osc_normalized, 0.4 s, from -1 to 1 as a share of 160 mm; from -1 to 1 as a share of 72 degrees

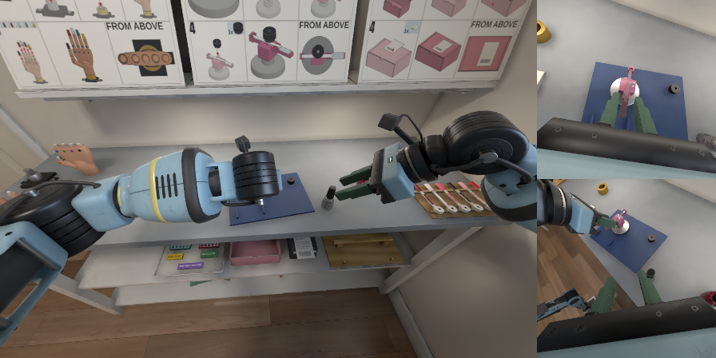R 508 -177 918, 32 59 -74, 88 -48 0, 40. L 582 25 852, 65 6 -76, 10 -99 0, 26. Base. Head -1 43. Camera 228 -3 1211, 73 -2 -68, -3 -100 0

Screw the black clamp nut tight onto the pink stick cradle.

[0.455, 0.265, -0.266, -0.252, 0.105, 0.145, 0.28, -0.100, 0.170, 0.230, 0.001, -0.031, -0.124, 0.53, 0.000, 0.000, 0.000, 0.000, 0.000]
